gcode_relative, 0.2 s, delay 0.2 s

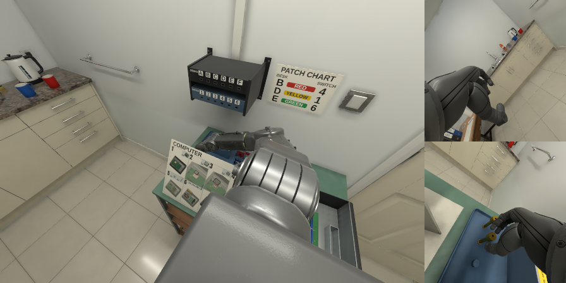R 437 -541 59, 0 0 -100, 97 -24 0, 28, tips 12 19 104, 20 60 105, 5 59 105, -8 34 56, -18 33 50. L 530 300 378, 41 8 -91, -90 15 -40, 28, tips 13 -11 91, 13 -67 92, 5 -36 62, -8 -34 55, -18 -33 50. Base. Head -60 46. Camera 93 -71 772, 35 -61 -72, -87 -50 0

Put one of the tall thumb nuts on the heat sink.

T1 G91 G1 X0.0 Y0.0 Z0.0 A0.0 B0.0 C0.0 S17.0
T1 M100 (thumb) 0.1 1.7 0.0
T1 M100 (index) 0.0 -2.1 0.1
T1 M100 (middle) 0.0 -1.8 0.0
T2 G91 G1 X0.0 Y0.0 Z0.0 A0.0 B0.0 C0.0 S28.5
